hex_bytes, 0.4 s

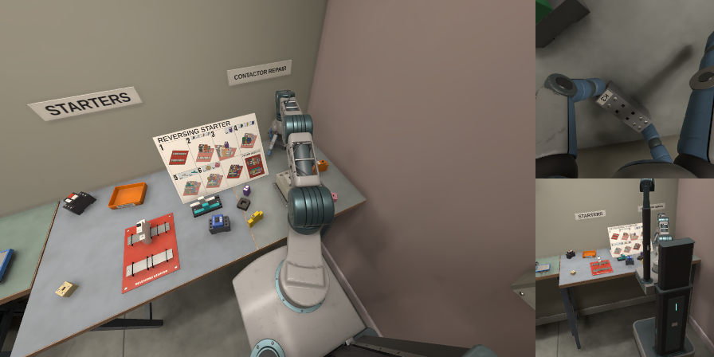R 71 666 798, 0 100 0, -85 0 53, 78, tips 0 -48 157, 124 0 138, 0 49 157, -124 0 138. Base. Camera 697, 0 78 63, 100 0 0

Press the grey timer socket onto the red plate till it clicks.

8057FF7D0800800800A2F80096577F79080086280060071D872800858800800800
